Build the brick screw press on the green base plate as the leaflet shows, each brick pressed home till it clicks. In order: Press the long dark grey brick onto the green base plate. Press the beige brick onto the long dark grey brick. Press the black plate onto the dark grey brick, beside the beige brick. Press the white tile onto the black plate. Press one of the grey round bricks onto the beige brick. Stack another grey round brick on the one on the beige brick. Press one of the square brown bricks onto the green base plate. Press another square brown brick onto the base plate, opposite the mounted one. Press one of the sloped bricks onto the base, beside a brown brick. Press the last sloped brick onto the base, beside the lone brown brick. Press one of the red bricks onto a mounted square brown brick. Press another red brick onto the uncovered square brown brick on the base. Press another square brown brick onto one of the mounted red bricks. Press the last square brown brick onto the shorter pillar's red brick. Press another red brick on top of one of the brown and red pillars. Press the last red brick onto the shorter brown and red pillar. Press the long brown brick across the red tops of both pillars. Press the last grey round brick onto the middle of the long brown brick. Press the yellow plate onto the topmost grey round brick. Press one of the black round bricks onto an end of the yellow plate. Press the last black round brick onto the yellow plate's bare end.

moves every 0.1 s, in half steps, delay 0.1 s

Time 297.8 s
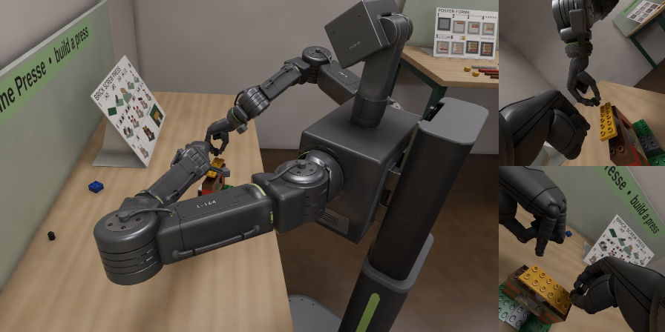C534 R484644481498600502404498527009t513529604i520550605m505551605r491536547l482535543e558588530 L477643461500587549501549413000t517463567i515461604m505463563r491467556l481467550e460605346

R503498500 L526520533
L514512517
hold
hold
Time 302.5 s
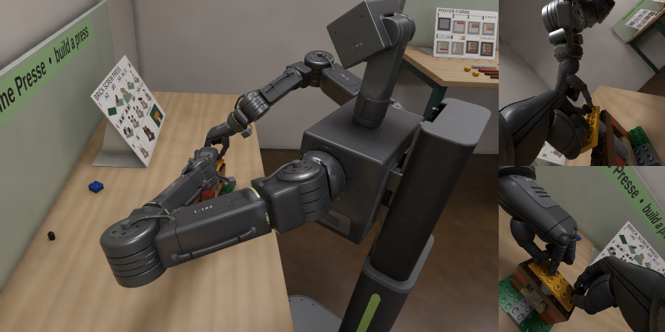C534 R484648481498600502401498512008t512529604i519549605m505550605r491536547l482535543e560591531 L481650467500584554498554416000t517463567i514458605m505463563r491467556l481467550e459616353

R504512499 Li502509497
R506512500
R504512501 Li502509497
R503512503
R501512501
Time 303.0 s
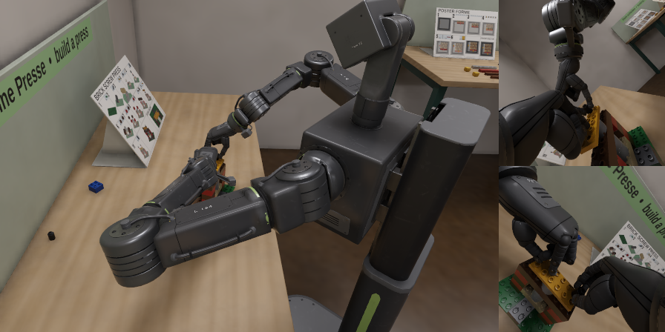C534 R484648481498600502401498512008t512530604i519549605m505551605r491536547l482535543e560591531 L481650467500584554498554416000t517463567i515459605m505463563r491467556l481467550e459615353

R501510501 Li500505498
Li500505498
hold
Li500505498
hold
R501508501t501506498i499497499m500496499
R501502501t500499500i500499500m500499500 Li500504498
R501500501i500501500m500501500
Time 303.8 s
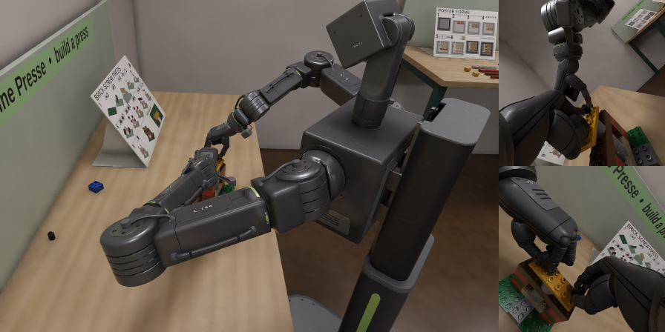C534 R484649482498600502401498512008t512530604i519550605m505551605r491536547l482535543e560592531 L481650467500584554498554416000t517463567i515462604m505463563r491467556l481467550e459616353

Rt500499500i500502500m500502500
Rt500498500i500502500m500503500 Li501505498
Rt500497500i500503500m500503500
Rt500491500i500508500m500507500r500500501l500498502 Li500504498
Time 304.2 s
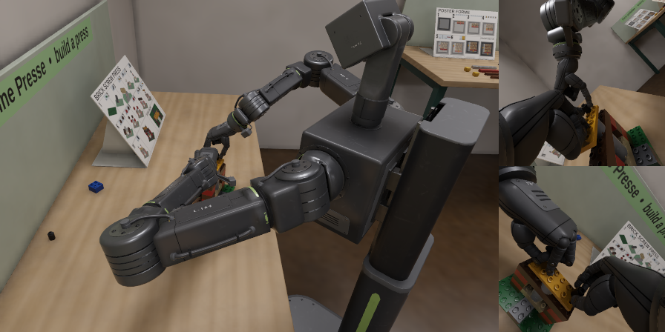C534 R484648482498600502401498512012t513528604i520552605m505553605r491536547l482535543e560591531 L481650467501584554498554416000t517463567i515462604m505463563r491467556l481467550e459616353

Rt500489501r500498505l500499502
R503496500t500488501r500499504l501498505
R503490500t500493500l501499503 Li500503499
R501480501t500499500r500500502e500484497
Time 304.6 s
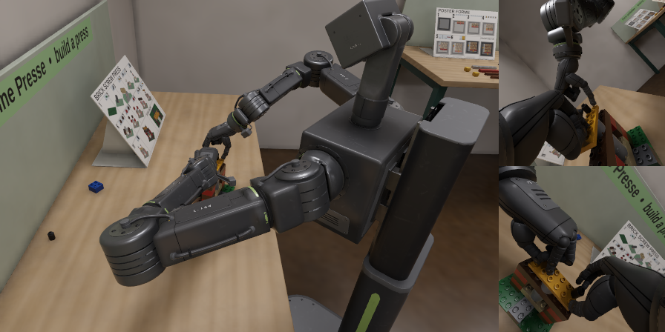C534 R484648482498600502401498512029t513518604i520560605m505560605r491534551l482534546e560591531 L481650467501584554498554416000t517463567i515462604m505463563r491467556l481467550e459616353

R500474500t500503500l500500501e499480496 Li500502499
R500470500r500500502e503478497 Li500501499
R501472499l500500501 Li500500499
R503478500r500500502l500500501
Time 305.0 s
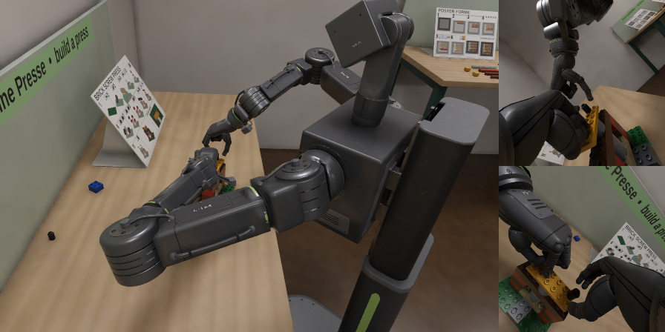C534 R484645482498600502401498512029t513518604i520560605m505560605r491534553l482533548e561589531 L481651467501584554498554416000t517463567i515462604m505463563r491467556l481467550e459616353

R503486500l500500501
Rl501500501
Rl501500501 Li499500500
Rr500499501
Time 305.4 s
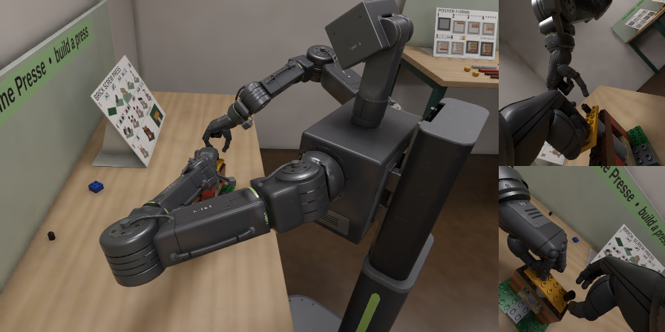C534 R484642482498600502401498512029t513519604i520560605m505560605r491534555l482533549e561587531 L481651467501584554498554416000t517463567i515462604m505463563r491467556l481467550e459616353

Li499499500
R500498500 Li499499500
R500494500 L501504501i499498500
R504484504 L501502501i499499500
R521472519 L501500501
R542462540 L501498501i499498500
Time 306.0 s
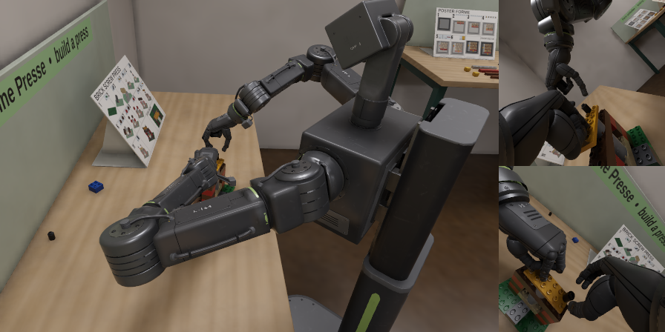C534 R484641482498600502401498512029t513519604i520560605m505560605r491533556l482533550e561586531 L481650467501584554498554416000t517463567i515461604m505463563r491467556l481467550e459616353

R564460566500498500500 L503496500
R579464587e623492534 L503496500i499497500
R588470602499498499500 L503494500i499497500
R592474606499498499500 L503490500i499496500
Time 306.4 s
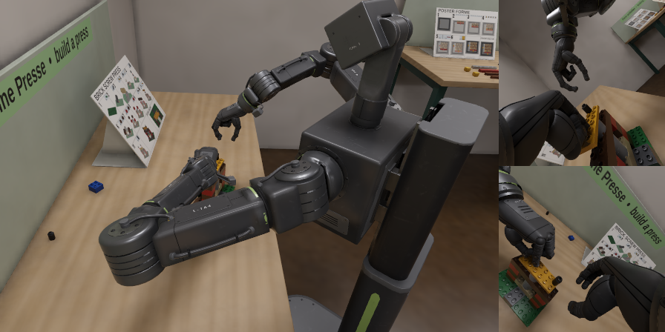C534 R492635491498600502401498512029t513519604i520560605m505560605r491533556l482533550e575585536 L481650467501585553498553415000t517463567i515462604m505463563r491467556l481467550e459615353

R596478605 L503486500i499498501
R597480603500498497500 L501478499i500499500
R602484599500498497500 L492460494497494500500i500499500
R606486595500496497500 L478442488494488500500
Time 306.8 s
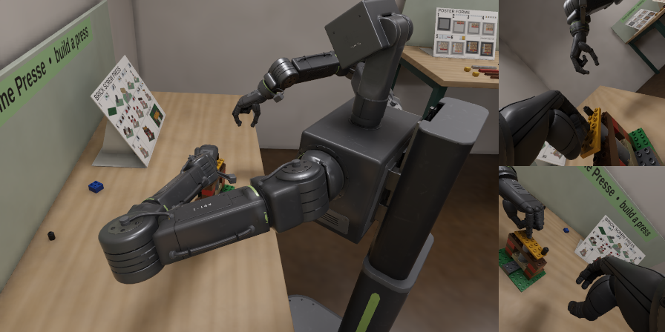C534 R507631508498600501401498511029t513519604i520560605m505560605r491533556l482533550e599588539 L481648467501585553498553415000t517463567i515460604m505463563r491467556l481467550e458614353

R613490588 L447430477490476498500e500436477
R619492582 L421426465484466498500
R622492574499498499500 L397430455482458498500
R626494567 L386438449480456497500
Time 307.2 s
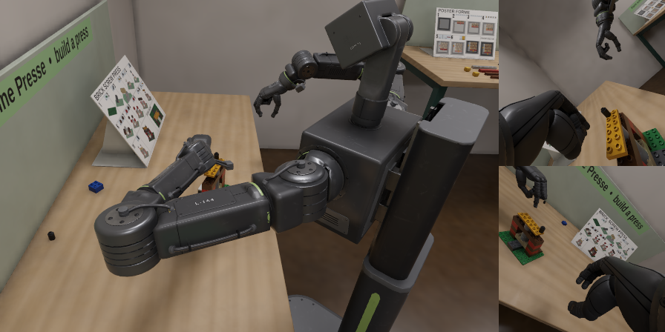C534 R525629523499600501400498509029t513519604i520560605m505560605r491533556l482533550e622594534 L474638464496587549508549413000t517463567i515460604m505463563r491467556l481467550e459605350

R631496560500496497500 L379450447482454495500
R634500554 L375460446480454494500
R635502547500496497500e592550422 L374472444482454493500
R637506543 L375484446482454493500
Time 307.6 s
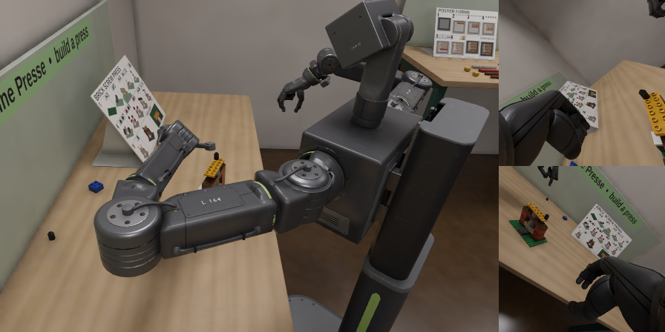C534 R546629534499600501400499507029t513519604i520560605m505560605r491533556l482533550e641601524 L455630456487592537531539414000t517463567i515460604m505463563r491467556l481467550e461599344

R637510540499498499500e575538416 L392502452485460493500
R634516537497498497500e569516416 L413518462487466496500
R615520533e553492429 L447520477492478497500
R593520527e543478441 L473514487
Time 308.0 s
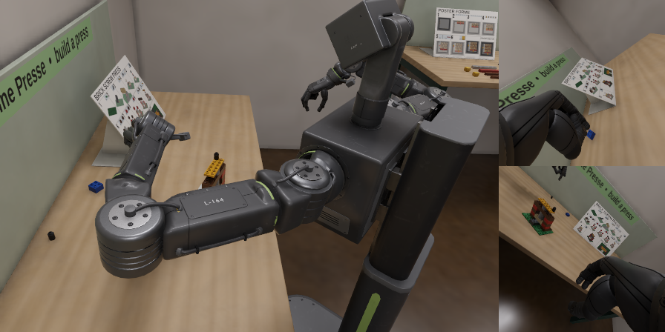C534 R567630541499600500400499506029t513519604i520560605m505560605r491533556l482533550e655608510 L436629448484595525552530420000t517463567i515460604m505463563r491467556l481467550e462597343

R565518521500498497500e529474461
R542516515e516478476 Le500498503
R522508509
hold
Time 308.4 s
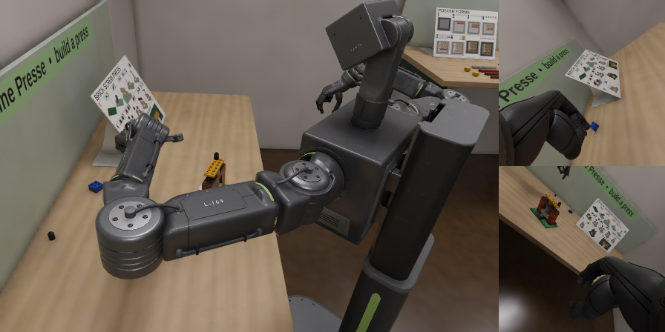C534 R580634545499600500400500505029t513519604i520560605m505560605r491533556l482533550e660605502 L433631446484596523556528422000t517463567i515460604m505463563r491467556l481467550e462598343

hold
hold
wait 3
R500498494
hold
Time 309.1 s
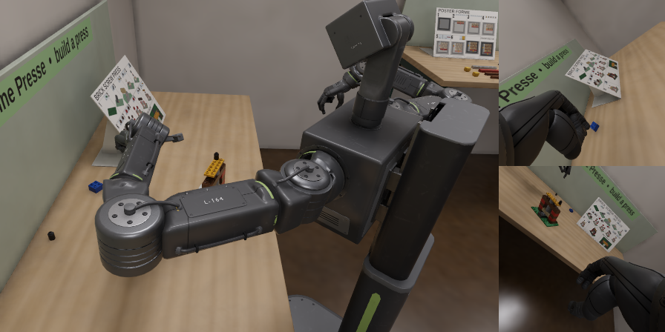C534 R581634546500600500400500505029t513519604i520560605m505560605r491533556l482533550e661604501 L433631446483596523556528422000t517463567i515460604m505463563r491467556l481467550e462597343

hold
hold
hold
Lt500500502i500497501
Lt500502515i499485504m500500510
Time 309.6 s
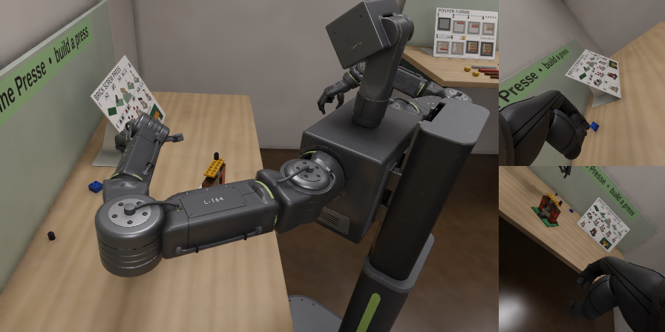C534 R581634545500600500400500505029t513519604i520560605m505560605r491533556l482533550e661604501 L433631446484596523556528422000t517463567i515460604m505463563r491467556l481467550e462597343

Lt498516532i500468503m499491527
Lt496536534i503465501m499467539l501500500
Lt496544520i505471498m501450530
Lt498530504i505478496m501462514
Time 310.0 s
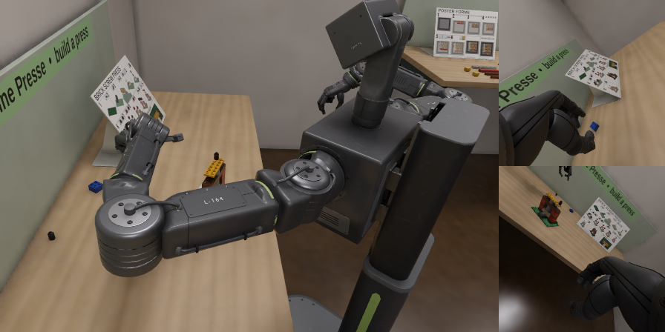C534 R581634545500600500400500505029t513519604i520560605m505560605r491533556l482533550e661604501 L433631446484596523556528422038t514486604i516427608m504444599r491467556l481467550e462597343

Lt499516497m501477501
hold
hold
hold
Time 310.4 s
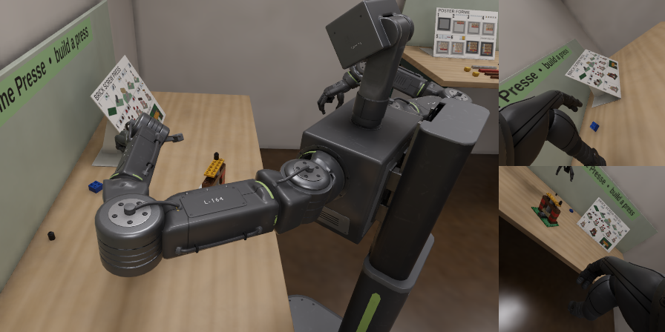C534 R581634545500600500400500505029t513519604i520560605m505560605r491533556l482533550e661604501 L433631446484596523556528422081t513510603i520411604m505411605r491467556l482467550e462597343

L499498496t500499501i500502501m500501501
L485492490499494499500t500489501i500508501m500507500
L465490478496486496500t500483501i500511501m500512500
L437504464493476493500t500489501i500510500m500511500
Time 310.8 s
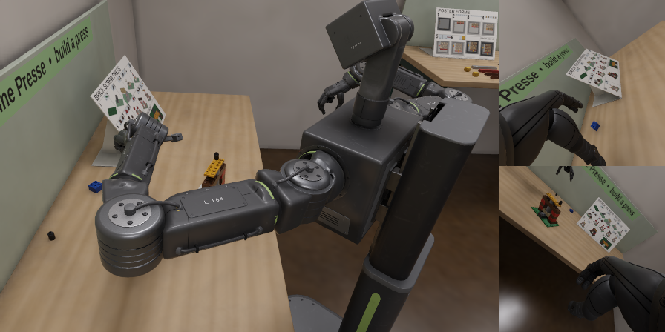C534 R581634545500600500400500505029t513519604i520560605m505560605r491533556l482533550e661604501 L431630445484596522558527423077t512506604i520417606m505415605r491467556l482467550e462597343

L415526449490470493500i500506498m500512500
L402550442489464491500t500499499i500507499m500512500
L398566438490462490500t500498498i500511500m500512500
L400574440489460489500t500494499i500513500m501511500
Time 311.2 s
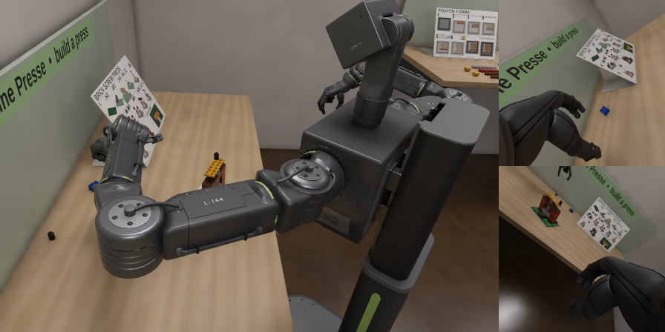C534 R581634545500600500400500505029t513519604i520560605m505560605r491533556l482533550e661604501 L418635438486598514571520433054t512496605i519428605m505431605r491467556l482467550e462597343

L402580442489460489500t500491500i500507500m501505500
L403584443490460487500t500489500i500505500m500504500
L406586443492462489500t500498500i500502500r500500499e483514534
L409590446492462489500t501494499i500505499m500505499r500500498l501500499
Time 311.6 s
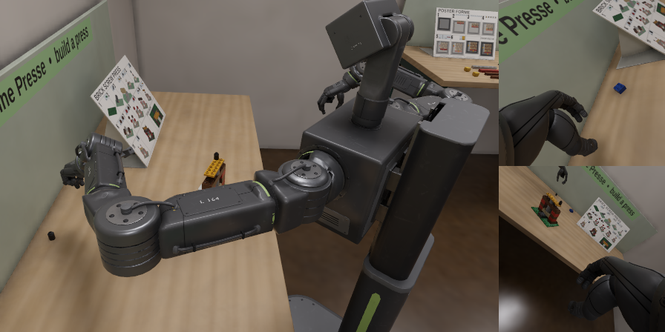C534 R581634545500600500400500505029t513519604i520560605m505560605r491533556l482533550e661604501 L402648428491599506585511449034t512485605i519438605m505439605r491467556l482467550e460600346

L415590449493462490500t500497500i500501500m500501500r500499500l501500500
L429582458494466491500t500496500i500501500m500501500
L444568465496472493500t500492499i500503500m500502499r500500499l500500499
L462548475497480494500t500499500i500499500m500498500r500501500l500501500
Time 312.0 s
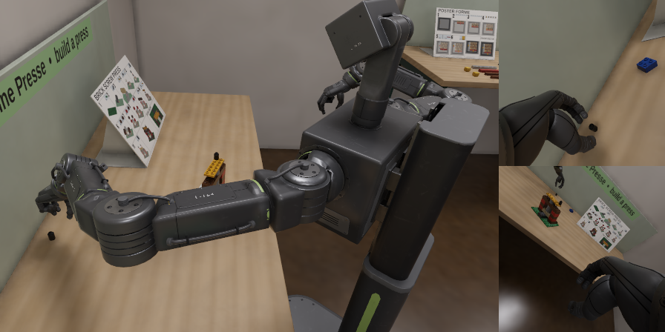C534 R581634545500600500400500505029t513519604i520560605m505560605r491533556l482533550e661604501 L388662420497600501594503467028t513482605i519441605m505442605r492466555l482467550e458603352

L479532484499488496500l500500501
L490518493499494499500r500500501l500500501
L496508496
hold
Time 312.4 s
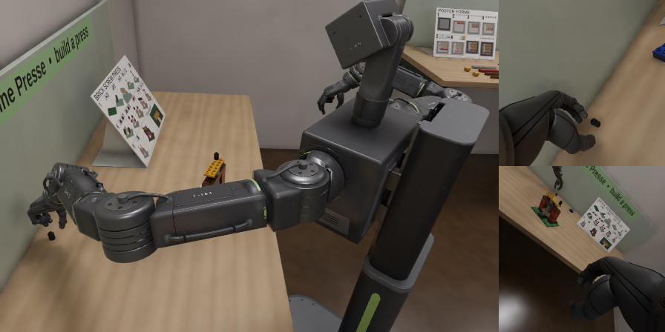C534 R581634545500600500400500505029t513519604i520560605m505560605r491533556l482533550e661604501 L384668418500600500596500474029t513481604i520440605m505440605r492467556l482467550e456606356

hold
hold
L486516505500512500500
L473534512500526500500
L466548514500530500500
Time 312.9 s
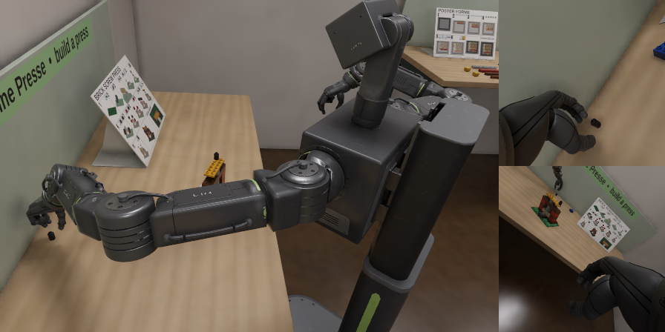C534 R581634545500600500400500505029t513519604i520560605m505560605r491533556l482533550e661604501 L383669418500600500596500471029t513481605i520440605m505440605r492467556l482467550e456606357

L472550511501526501500
L482544507
L491534503501508501500
L499522499
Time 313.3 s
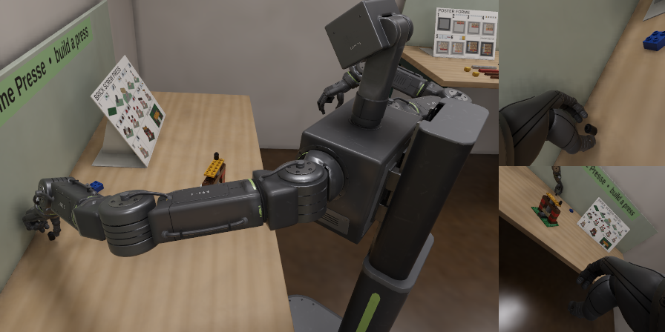C534 R581634545500600500400500505029t513519604i520560605m505560605r491533556l482533550e661604501 L379677420500600500591500458029t513481605i520440605m505440605r492467556l482467550e455611364

hold
hold
L501500499
hold
hold
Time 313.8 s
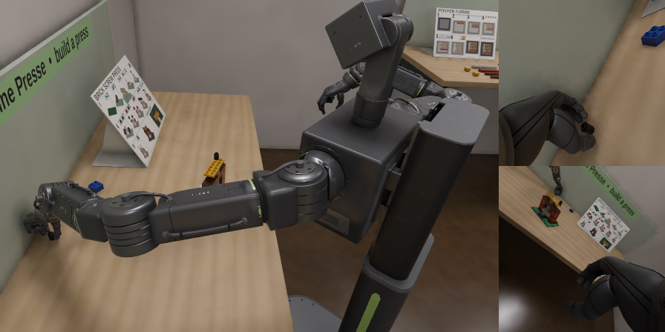C534 R581634545500600500400500505029t513519604i520560605m505560605r491533556l482533550e661604501 L378679420500600500591500458029t513481605i520440605m505440605r492467556l482467550e455612365

Rt503501501i501504501m500501501
Rt524513498i501517500m501510502r500500504l500500501
Rt540530488i502538493m500535501r499506526l500499511
Rt538545473i502549481m499552492r496540544l494517534
Rt516551464i501538480m498548484r494577528l485553531
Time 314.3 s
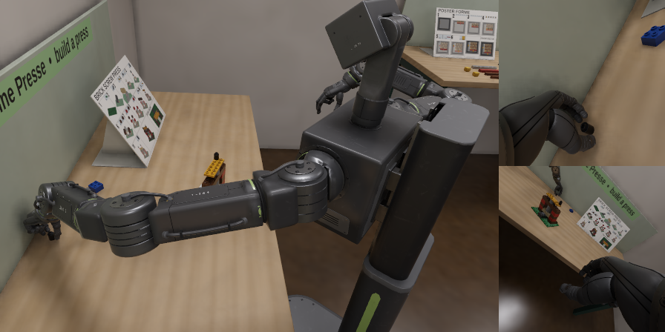C534 R581634545500600500400500505036t546537599i522589603m505584608r492535574l482532558e661604501 L378679420500600500591500458029t513481605i520440605m505440605r492467556l482467550e455612365

Rt495541469i500521484m499529484r493575501l483568507
Rt488524482r499544485l488549489
Rt492508494i499500500m500503497l496519488
Rt497495504i495481515m499482511r502496503l499503498
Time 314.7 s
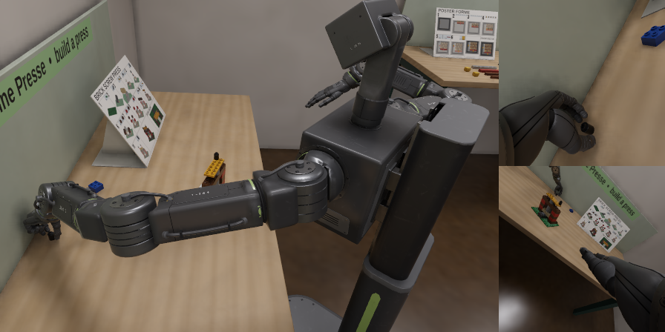C534 R581634545500600500400500505023t551585563i522619584m504623591r485615588l465598576e661604501 L378679420500600500591500458029t513481605i520440605m505440605r492467556l482467550e455612365

Rt495482511i492454524m499442512r502464513l502486509
Rt486471511i494434517m501420484r505429497l510450509
Rt476464502i498442505m502438461r505431466l515436483
Rt476469494m502473462r504459459l512454466
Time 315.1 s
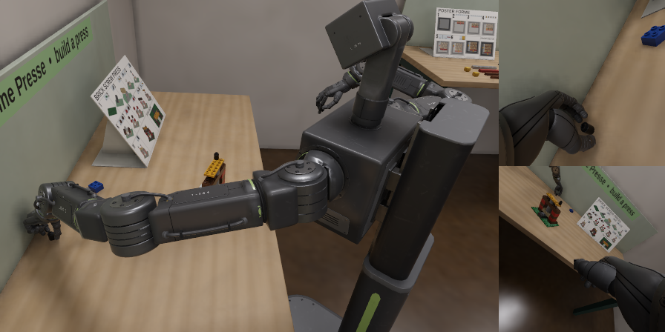C534 R581634545500600500400500505000t538564574i514562608m503549592r489557595l471563587e661604501 L378679420500600500591500458029t513481605i520440605m505440605r492467556l482467550e455612365

Rt485480494m501495482l508484471
Rt492492498m500500494
Rt496498498r500500495l501500495
Rt498499499m500500499 Lt500494500i500505500m500505500
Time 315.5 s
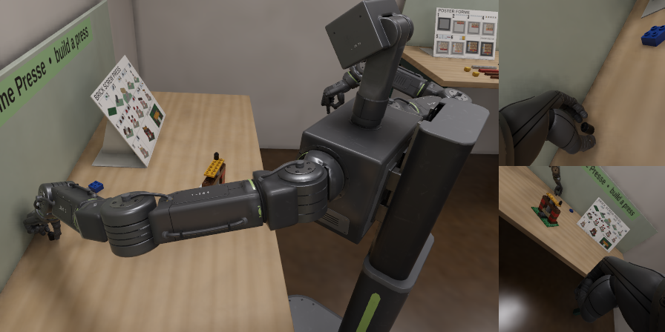C534 R581634545500600500400500505000t519539569i514542605m505537563r492533559l481532553e661604501 L378679420500600500591500458029t513481605i520440605m505440605r492467556l482467550e455612365

Rt499499499 Lt500488500i500510500m500511500
Rr500500499 Li500511500m500511500
Lt500496499i500501500m500501500r500500499l500500499
Rt500499500 Lt501492497i500502499m500503498r500500498l500500498
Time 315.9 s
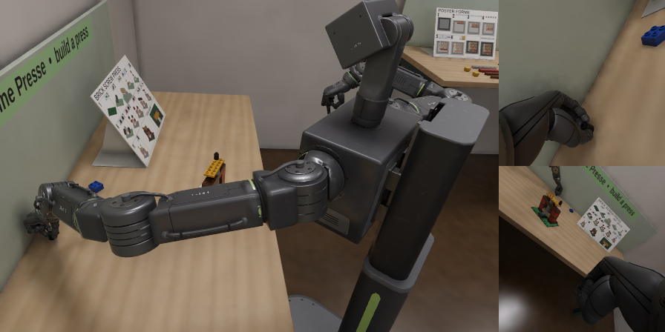C534 R581634545500600500400500505000t518538568i515541605m505537562r492534556l481532550e661604501 L378679420500600500591500458011t513472605i520449605m505449606r492467556l482467550e455612365

Lt501491497i500503499r500500497l501500498
Lm500505498l501500498
Li499504499r500500498l501499498
Lt500493498m499505498r500500498l501500498
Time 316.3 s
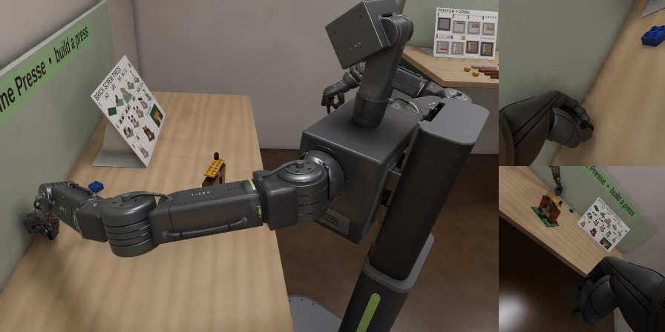C534 R581634545500600500400500505000t518537568i515540605m505537562r492534556l481532550e661604501 L378679420500600500591500458010t513470604i520448605m506448605r492467553l482467548e455612365

Lr500500498l500500498
R492494491500496503500 L501494499i499504499r500500498l500500498
R476486478500492506500 L501486499
R450480460500484508500 L501468499499500501500r500500498l500500498
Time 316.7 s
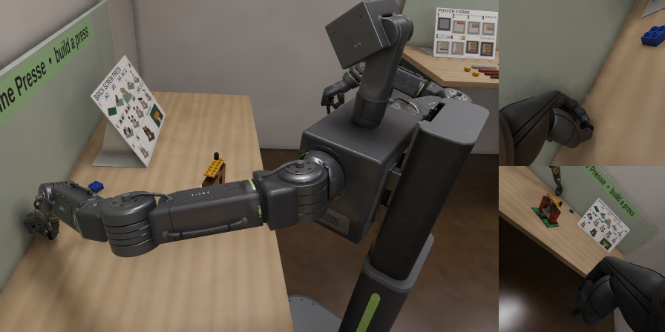C534 R580634545499600500400499504000t518537568i515540605m505537562r492534556l481532550e661604501 L378679420500600500591500458009t513470604i519449605m505448605r492467550l482467545e455612365

R423480441500476514500 L501444499e497472489
R402484428500470517500 L518424507e499456479
R391490419498468518500 L549414519500496500500r500499499l500499499e503452463
R387496415497466520500 L583418531500494500500t500492498
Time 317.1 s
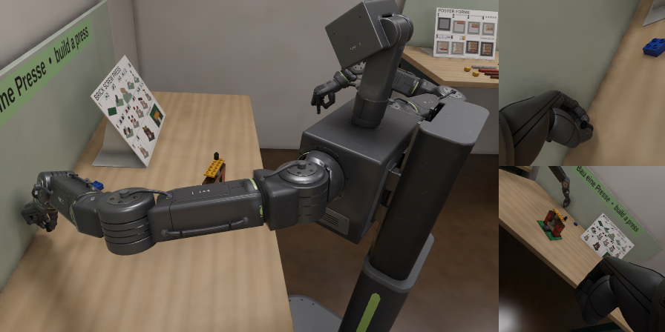C534 R567631535493600499401493491000t518537568i515540605m505537562r492534556l481532550e658604505 L380670421499600500591501458009t513470604i519449605m505449605r492467549l482467544e455608363

R385502413495466521500 L608430540500492500500
R387506415494466520500 L622440546500492500500i500505498r500499499l500499499
R387508415494466520500 L629446550500492500500t500491497m500505498
R385512416493466521500 L631452551501492499500
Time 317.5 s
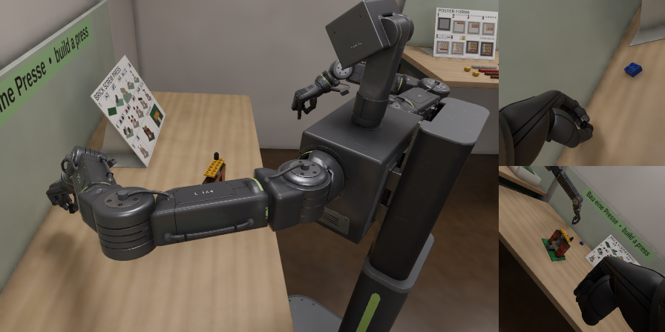C534 R548631522483598495405482473000t518537568i515540605m505537562r492534556l481532550e650602515 L396659427498600499592501462009t513471604i520449605m505449605r492465548l482465543e457602355

R384514415491466520500 L632454553501492499500
R384516415491466520500 L634460552500492497500i499504499r499499500e496482515
R384518415491466520500 L635460553499492499500e491478525
R387522415490466518500e370496562 L636462552499492499500e488464545
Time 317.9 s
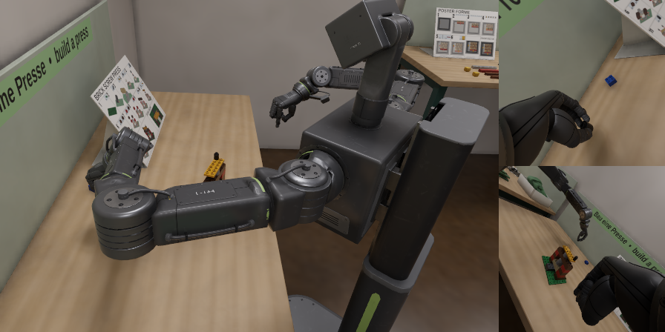C534 R529633508475596486415472456000t518537568i515540605m505537562r492534556l481532550e635600528 L418652436498600500594502466009t512470604i520449605m505449605r492465547l482465542e457600353

R385524416490466518500 L638466553499492499500e486446558
R387524418488466517500 L638466553500492500500e489422575
R387528418488466517500 L638470553e497396595
R387532418486468517500 L638472553499492499500e507382610
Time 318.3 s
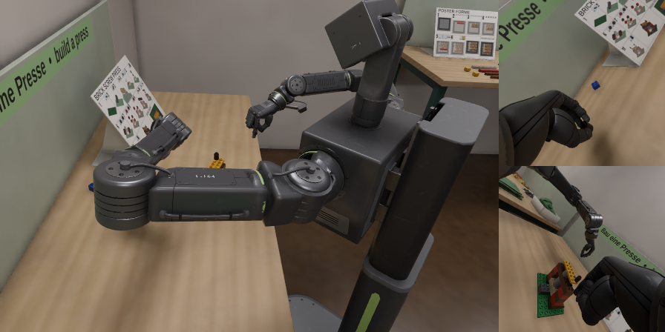C534 R510637494471592475428462442000t518537568i515540605m505537562r492534556l481532550e613600537 L440646445498600500596502471009t512470604i520449605m505449605r491464547l482465542e455592361

R387534418486468517500 L638476550499492499500e521376622
R396536425487470515500 L638480550497490500500e536382638
R410534436488474514500 L638486550497492500500e554388645
R434530452490482510500 L628494546497492500500e567400641
